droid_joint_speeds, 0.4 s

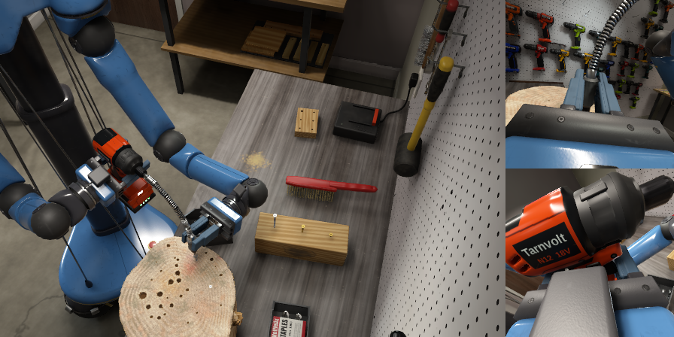R joints -25 37 95 90 -89 -27, 445 205 422, -42 91 1, 85 40 -36, 61. L joints 27 30 75 106 -87 105, 646 259 315, 41 -87 27, -90 -43 0, 21. Torso joints 738. Base. Camera 1134 203 1214, -55 24 -80, 42 91 -2

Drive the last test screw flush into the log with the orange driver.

[0.00, -0.02, -0.01, 0.00, 0.00, -0.03, 0.40, 0.00, 0.00, -0.02, 0.00, -0.01, -0.02, 1.00, 0.000, 0.000, 0.000, 0.000]
